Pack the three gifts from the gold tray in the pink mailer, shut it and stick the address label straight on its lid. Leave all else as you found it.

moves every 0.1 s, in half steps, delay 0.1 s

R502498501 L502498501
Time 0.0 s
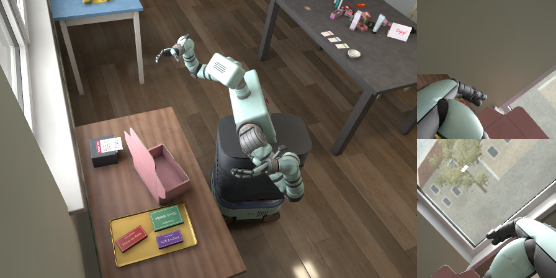C549 R470747590510494401401495490080t513490603i518589604m503590605e507816665 L549753446411492544545489589080t513510603i518411604m503411605e624823459

R504492500 L503494502e508492505
R506482501e513478513 L506484501e531474519
R508470503499500502500e522460521 L509474501499500502500e544456528
R508462503e528450520 L509466501e546444529
R506456502501500503500e531442515 L506458502501500503500e545434522
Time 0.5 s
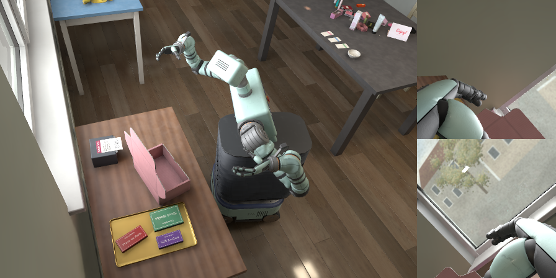C549 R471742590510494401401495490080t513490603i518589604m503590605e510811668 L550749446411492544545489589080t513510603i518411604m503411605e630818462

R504448500e527434513 L504450500e535432508
R503446499e524432511 L506446499e509448482
R501454498e523440508 L512448500499500502500e494466477
R500460500e523448505 L519446500500500504500e498470489
R502460501e522448503 L527442503500500507500e505466496
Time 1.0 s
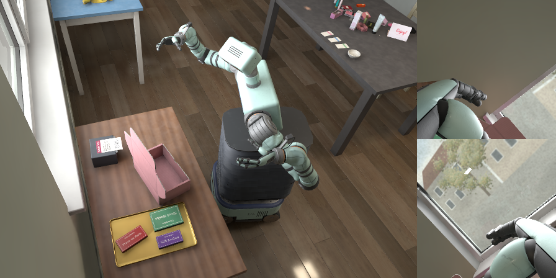C549 R471729590511494401401494490080t513490603i518589604m503590605e517793671 L552735446411489544545490589080t513510603i518411604m503411605e636803463

R502458501e522446503 L531440504499500509500e507464500
R502456501e521446502 L531440504499498509500e507464500
R502456501e518446502 L529440503500498507500e508462498
R502460501e518450502 L528444502500500507500e508464498
R500462500e516452501 L525448502500500507500e506468499
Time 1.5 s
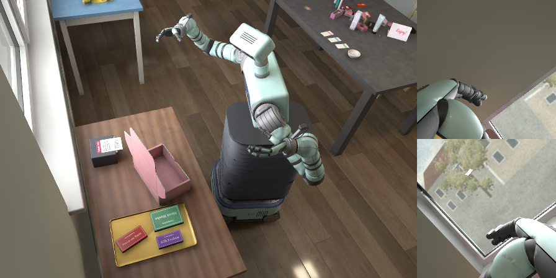C549 R471717590511494401401494490080t513490603i518589604m503590605e523779672 L559718447412483544545494589080t513510603i518411604m503411605e638793462

R500460500e514450500 L527444503498500506500e506466499
R500456500e514448500 L527442503498500506500e508462498
R502460501e514450500 L525448502500500507500e506466502
R502462501e514454500 L525450502500500507500e504468501
R500460500e513452499 L525448502498500506500e504466501
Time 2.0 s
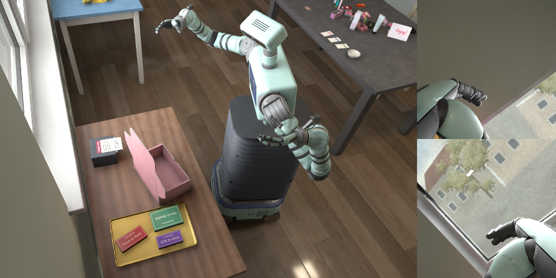C549 R471707590511494401401494490080t513490603i518589604m503590605e527765672 L566704448413477544546497589080t513510603i518411604m503411605e640783462

R500458500e513448499 L525446502498500506500e507464500
R500460500e512448501 L525448502500500507500e506464502
R502460501e512452501 L523450501501500506500e504466501
R500462500499500497500e512452501 L521452502499500504500e503466499
R500460500e512450501 L521452502499500504500e504466501
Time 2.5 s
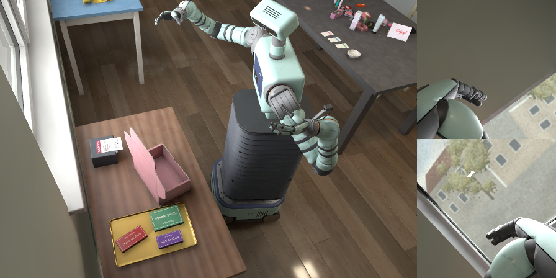C549 R471696590511494401401494490080t513490603i518589604m503590605e530751672 L572690448414473544546500589080t513510603i518411604m503411605e642773462

R499464502e512452501 L518456502499500504500e503468502
R499470502e513456502 L516464501499500504500e498474506
R500480500e511468502 L512474501e497484505
Re507482505 L506486502e499492502
R500498500501500498500
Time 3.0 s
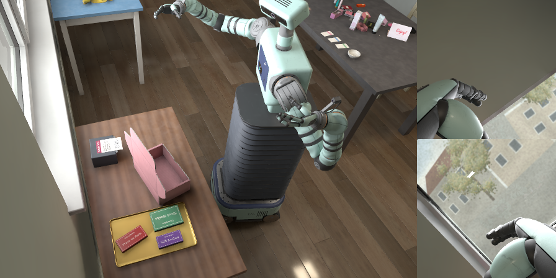C549 R470689590511494401401495490080t513490603i518589604m503590605e534739672 L576681448415470544546502589080t513510603i518411604m503411605e642766463

hold
hold
hold
hold
B503504504
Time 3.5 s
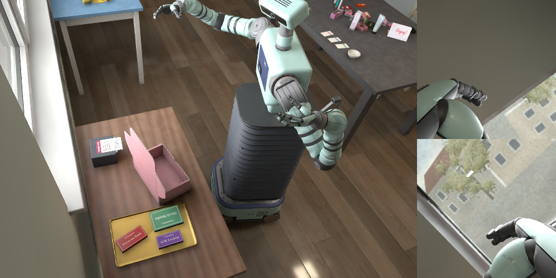C549 R470690590511494401401496490080t513490603i518589604m503590605e534738673 L576681449415471544546502589080t513510603i518411604m503411605e642765463

B508512512
B515523523
B522533533
B528541541
B532547547
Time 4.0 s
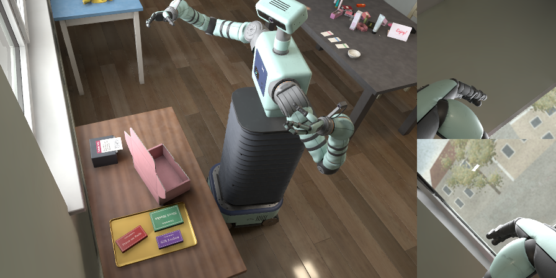C549 R462689568519494402402495482080t513490603i518589604m503590605e521738658 L579680436412470537538503592080t513510603i518411604m503411605e643765456

B533551551
B533552552
B532550549
B529545544
B525538538
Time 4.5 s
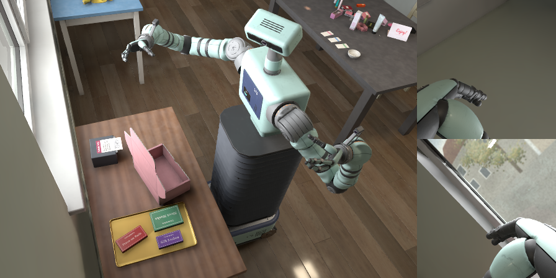C549 R449689510537494407407496463080t513490603i518589604m503590605e491738612 L589681402407471520520502598080t513510603i518411604m503411605e648765437

B520529530
B513519519
B505508508
hold
hold
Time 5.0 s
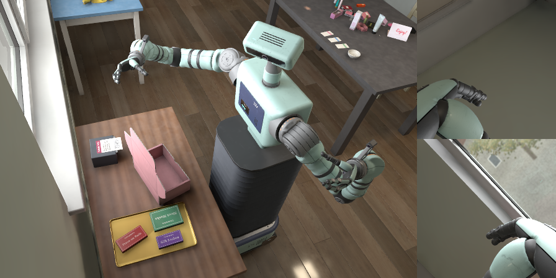C549 R447689485544494410410496456080t513490603i518589604m503590605e479738587 L595681389405470512512502599080t513510603i518411604m503411605e653765427

hold
hold
hold
hold
hold
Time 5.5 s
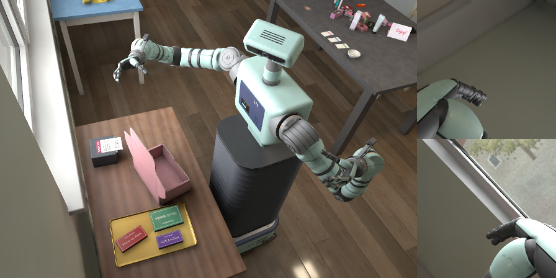C549 R447689486544494410410496456080t513490603i518589604m503590605e479738587 L595681390405470513512502599080t513510603i518411604m503411605e653765427

hold
hold
hold
Lt500502499i500497498m500499499
Lt500509496i500490495m500493497
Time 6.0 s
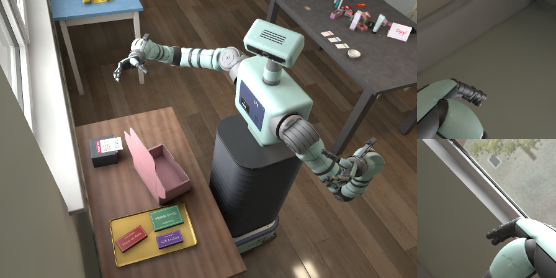C549 R447689487544494410410496456080t513490603i518589604m503590605e479738587 L595681391405470513512502599080t513510603i518411604m503410605e653765427

Lt500515491i500485491m500489493
Lt499517489i500482488m500483489
Lt500512490i500488490m500488491
Lt500507493m500490492
hold
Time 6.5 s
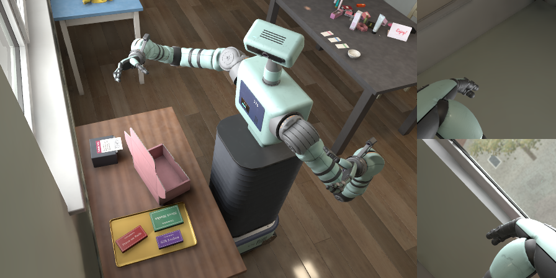C549 R447689487544494410410496456080t513490603i518589604m503590605e479738587 L595681391405470513512502599080t512529592i518392591m503393594e653765427

Li500499499
E499501
E483517
E455544
E425574
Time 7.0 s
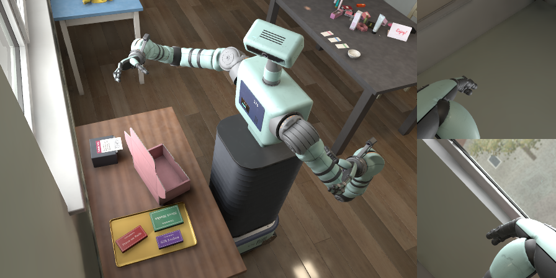C549 R447689487544494410410496456080t513490603i518589604m503590605e479738587 L595681391405470513512502599080t513531589i518390590m503389591e653765427

E409590
E414585
E440559
hold
hold
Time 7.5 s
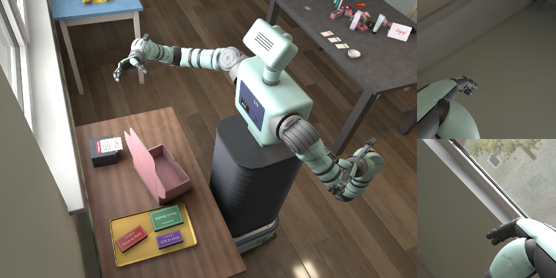C549 R447689487544494410410496456080t513490603i518589604m503590605e479738587 L595681391405470513512502599080t513531589i518390590m503389591e653765427

hold
hold
hold
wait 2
R502496501499498497500
R504494497495496488500
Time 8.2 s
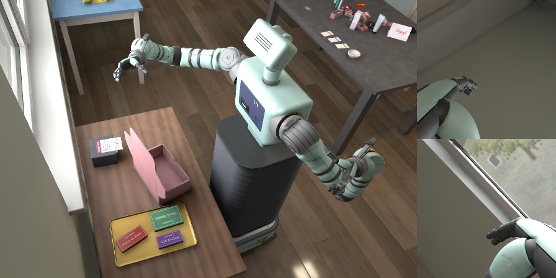C549 R447689487544494410410496456080t513490603i518589604m503590605e479738587 L595681391405470513512502599080t513531589i518390590m503389591e653765427

R507488495486492475500e499502497
R508484493479486458500e500500500
R504480493474482441500e498504495
R497478494468478427500e498508490
R488480493463474411500e499510488
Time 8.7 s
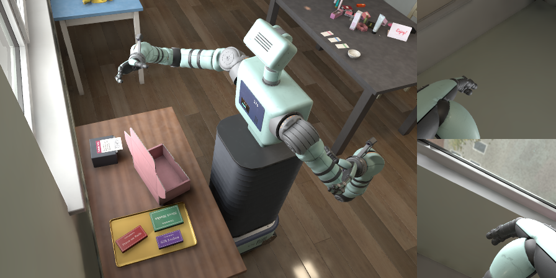C549 R448685485546461420420520444080t513490603i518589604m503590605e478739586 L595681391405470513512502599080t513531589i518390590m503389591e653765427

R476482494460470395500e498510487
R460494495457468380500e498512487
R443514493456466369500e498512486
R431536489455464357500
R426564482454464347500
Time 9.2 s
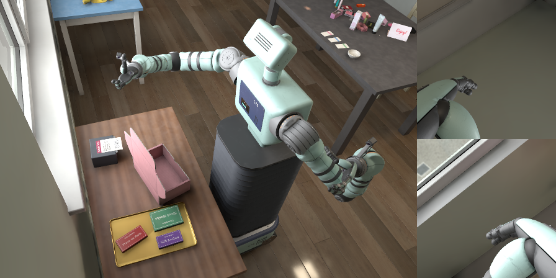C549 R435684484486412455487547413080t513490603i518589604m503590605e478742582 L595681391405470513512502599080t513531589i518390590m503389591e653765427

R430596474453468340500
R440626468455474336500
R457648466456480335500
R476658476456490335500
R491650500454502338500e508518497
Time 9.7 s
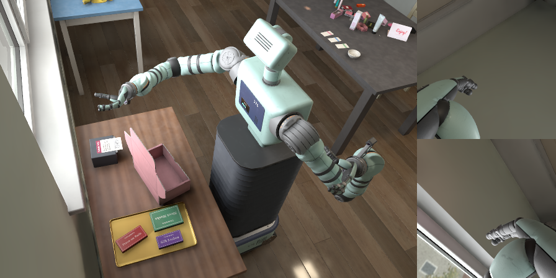C549 R415719476406495466534471410080t513490603i518589604m503590605e478746577 L595681391405470512512502599080t513531589i518390590m503389591e653765427

R496632534449516342500e514522512
R501610564447528352500e525532522
R509588577449534365500e532538526
R520570578454534377500e534536525
R527556569460532391500e534532522
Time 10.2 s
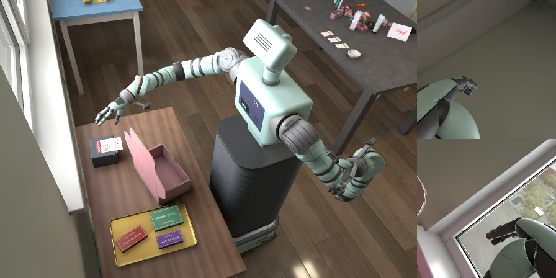C549 R417755489463582457443443441080t513490603i518589604m503590605e483755580 L595681391405470513512502599080t513531589i518390590m503389591e653765427

R532542560465528407500e532528521
R533530549470522423500e528522519
R529518540478516439500e521516516
R523510530484512453500e517512511
R517506520491508470500e510508507
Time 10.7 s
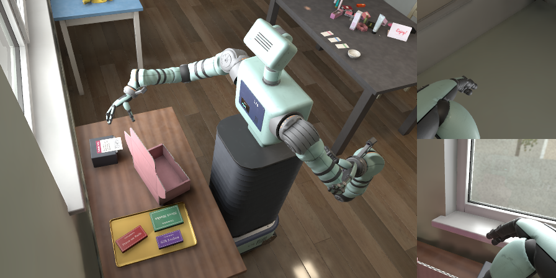C549 R427765502515575435406491468080t513490603i518589604m503590605e492762586 L595681391405470513512502599080t513531589i518390590m503389591e653765427

R508502511496504486500
R503498504498502495500
hold
hold
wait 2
R502494501
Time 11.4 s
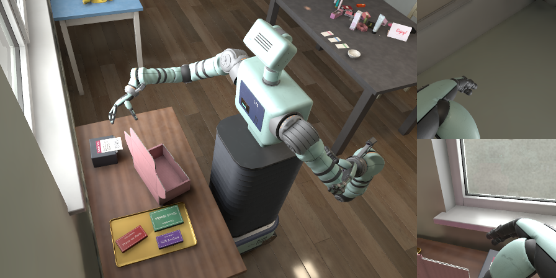C549 R429766504521571432404501472080t513490603i518589604m503590605e493763587 L595681391405470513512502599080t513531589i518390590m503389591e653765427

R502492501
hold
hold
Rt500501501i500499501m500498500 L498510490500502500500t500500501m500501501
Rt500505501i500497501 L492524476501506498500t500499501m501500500
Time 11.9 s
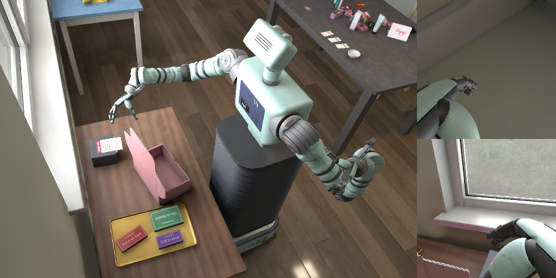C549 R429765504521571432404501472080t513490603i518589604m503590605e493763587 L595681390405471513513502599080t513531589i518390590m503389591e653765427

Rt500519504i500488503m500493501 L481542458501510498500t500496503i500503502m500502501
Rt500506501i500496500m500496500 L469560448501514498500t500499501i500502502m500502502e442542481
Ri500500499m500496500 L454568449502516496500t500496503i500503502m500502501e436544484
Rt500498498i500504498m500496499 L445570455501514494500t500489507i499508504m500505502e438540490
Rt500500499i500504498m500496500 L438570463501512489500t500499501i500501501m500500501e446532494
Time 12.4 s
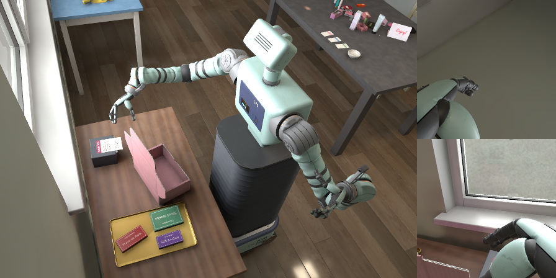C549 R429765504520571432404500472069t513499605i518579607m503583605e493763587 L586696379407472524525501597080t513528592i518393592m504392592e640775423

Rt500503499i500501498m500495500 L434570470501510485500t500494504i500505503m500503502e459524497
Rt500503500i500498499m500499500 L432570478499506477500t500505497i500497499m500500501e472514497
Rt500514500i500498500m500495500 L432568483497504471500t500498501i500502502m500502501e482506495
Rt500503500i500504499m500498500 L431568489497502467500t500504498i500498500m500500501e485504494
Rt500504500i500499499m500495500 L431568493497500467500t500496503i500503502m500501501e482506495
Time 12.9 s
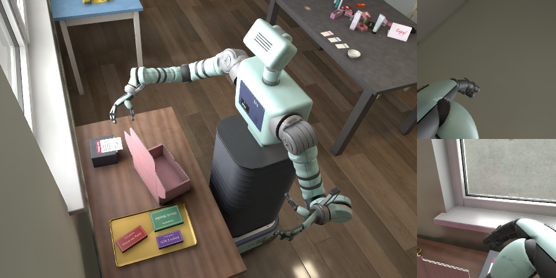C549 R429765504520571432404500472058t513507605i517578607m504577605e493762587 L567717371406489532532497595080t513524595i518396595m504395594e629781422

Ri500493499m500495500 L430568500496498469500t500502499i500499500e479508498
Rt500503500i500491499m500495500 L427570505494496468500t500497501i500504502m500502500e475512500
Ri500496500m500495500 L429568510494494468500t500502499i501500500m500501501e471514503
Rt500504500i500495500m500495500 L430568513494494468500t500500501i500501500m500501502e465514506
Rt500504500i500495500m500495500 L431568520494492468500t500497502i500504502m500500501e459516514
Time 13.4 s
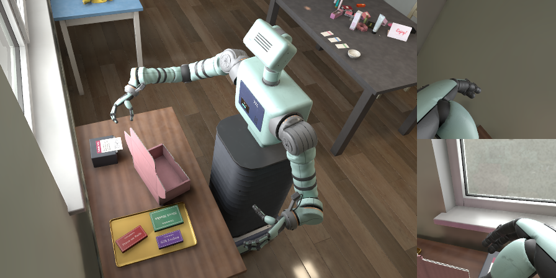C549 R429765504520571432404501472049t513510605i517572605m504570605e493763587 L547738372406519529528492596080t513524595i518398596m504396596e621784422

Rt500504500m500495500 L432568526495490470500t500500499i500501501m500501501e452520522
Rt500504500i500495500m500495500 L434566531494490472500t500496501i500502501m500502501e446522530
Rt500504500i500495500m500495500 L434566535495488470500t500489505i500507503m500506502e458516528
Rt500504500i500495500m500495500 L436564541495486470500t501499501i500501501m500501501e477508517
Rt500504500i500495500m500495500 L439566543495486470500t501494503i500504502m500503501e484506514
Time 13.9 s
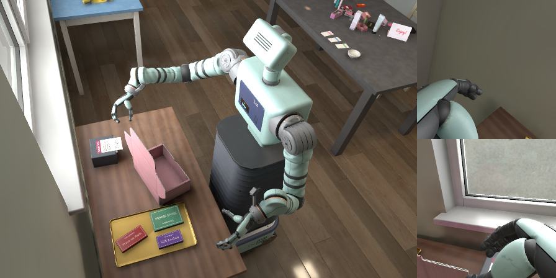C549 R429765504520571432404501472035t513515605i517563605m504563605e493762587 L527758380413545519516490598080t512517599i518403599m504400598e608790429

Rt500504500i500495500m500495500 L443566549494484472500t500503499i500497499m500499500e483504507
Rt500504500m500497500 L443564553496482473500t500495502i500503501m500503501e478504500
Rt501511498i500493499m500496499 L443562556496482473500t500502499i500498499m500499500e463504501
Rt500501500i500499500m500499500 L444562559497482471500t500495502i500504502m500502501e453502500
Rt499499500 L448562565499480472500t500503499i500497499m500499500e445500498
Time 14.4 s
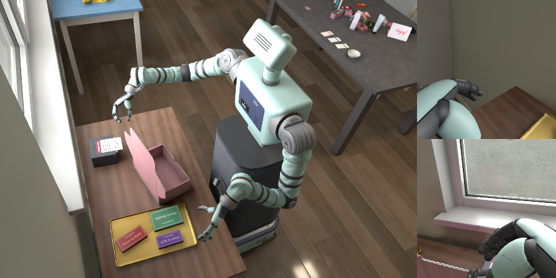C549 R429765504520571432404500472019t513524604i517556605m504556605e493763587 L511777394426567503497493600080t513515600i518403599m504400599e602791431

Rm500501500 L452558570498478474500t500495502i500502501m500502501e436502509
L456556572498476474500t500505498i500499500m500501501e426504542
L455556573501476473500t500499500i500501500e421500569
L456554574502478474500t500491503i500506502m500503501e425494574
L462548568502480479500t500501500i500499500m500499500e433488555
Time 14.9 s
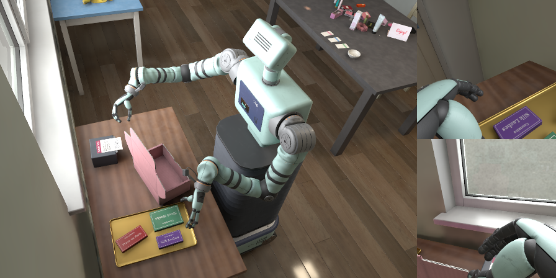C549 R429765504520571432404500472023t512521604i517557605m504557605e493762587 L498795413447584487473498596080t513515600i518404600m504402600e584791440

L474534550501486485500t500494502i500503502m500502501e449488528
L485520528501492489500t500508497i500497499m500500501e468490510
L494508511e481494501
L501500503i500497499e494498499
L503496499500500500500e496500498
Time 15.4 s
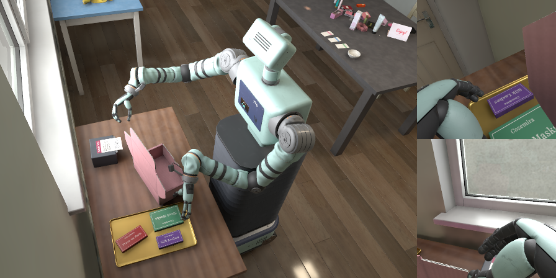C549 R429765504521571432404501472023t512521604i517557605m504557605e493762587 L492802422458589483464501593080t513517600i518404600m504403601e573789448

hold
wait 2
L503498499
L504498497
R505496498 L505496498
L505496498
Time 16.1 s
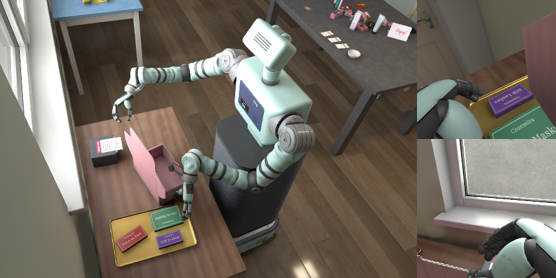C549 R429765504521571432404501472023t512521604i517557605m504557605e493763587 L493802422458589483464501593080t513519599i518403600m504403601e573789448

hold
hold
L492510498e492498485
L483526498e488496471
L475546496e483494476
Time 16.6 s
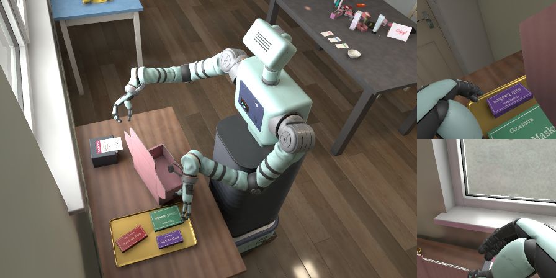C549 R429765504521571432404501472023t512521604i517557605m504557605e493763587 L491804422458589482464501593080t513519599i518403600m504403601e572789446

L469558495
L477556497502500501500
R503496499 L489544499t500497502i500504502m500503502
L498528499t500491504i500509505m500508504
L503516499t500488505i500512505m500512504
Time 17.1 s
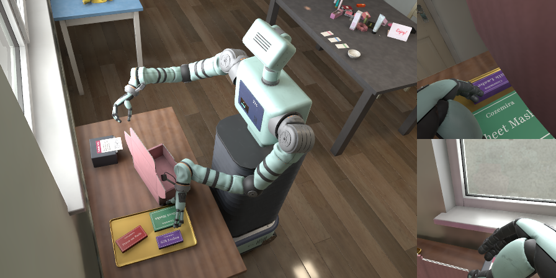C549 R429765504521571432404501472023t512521604i517557605m504557605e493763587 L485818421458589482463501593080t513517600i518405601m504404602e569788442

Lt500489504i500508503m500510502
Lm500503501
Lt500502499i500504501m500501500
Lt500496500i500508502m500504500
Lt500489502i500512503m500507501
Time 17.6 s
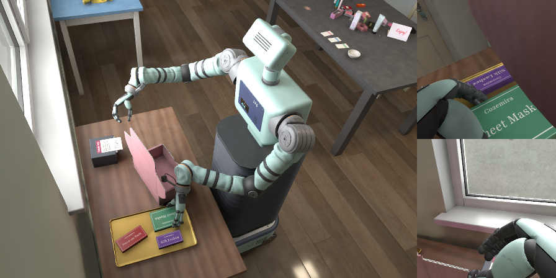C549 R429765504521571432404501472023t512521604i517557605m504557605e493763587 L485820421458589483464501593080t513510603i518414605m504413605e569788441

Lt500485503i500512502
Lt500484503
Li499511501m500505500
hold
Lt500491502i499507501m500503500
Lt500495501i499504501m500502500
L503486499500506500500t500497501i499503501m500501500
L507470499500512500500t500498500i500503500
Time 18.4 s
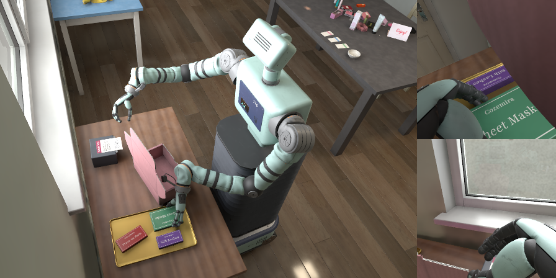C549 R429765504521571432404501472023t512521604i517557605m504557605e493763587 L485819421458589483464501593080t513510603i518416605m504415605e569788441

L523452503500522500500t500499500i500503500m500501500
L541440503500530500500t500496501e551510468
L560442507500534500500t500496502i500497500m500501500e566510460
L571446510500536500500e576508463
L560458511500530500500e560506473
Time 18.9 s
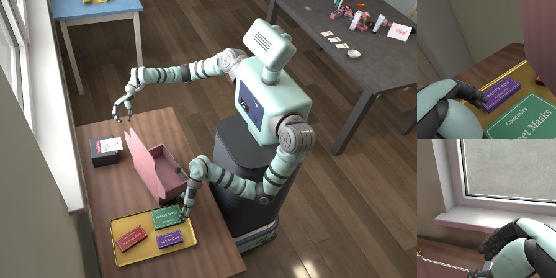C549 R429765504521571432404501471023t512521604i517557605m504557605e493762587 L495806423455589494489501599078t513507604i518417605m503416605e580790435

L529478506t500499500
hold
hold
hold
hold
